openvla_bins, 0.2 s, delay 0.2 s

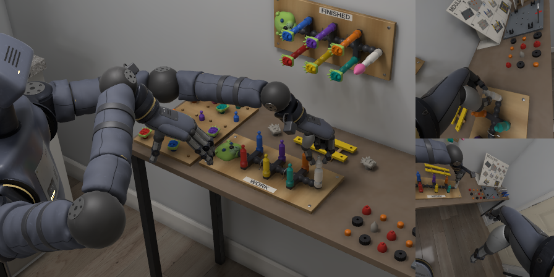R -57 37 1466, 7 81 58, 100 -9 0, 96, tips 15 -12 123, 21 106 124, 4 106 125, -13 107 122, -28 104 102. L 285 55 1773, 8 81 58, -100 10 0, 7, tips 15 -31 124, 15 -62 126, 7 -45 63, -10 -43 56, -22 -41 51. Base. Camera 1205, -7 -81 -58

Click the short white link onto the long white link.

128 128 128 128 128 128 255 128 128 128 128 128 128 128 128 128 128 128 128 128 128 128 128 127 128 128 128 128 11 128 129 128 128 127 128 128 128 128 128 128 128 128 128 128 128 128 128
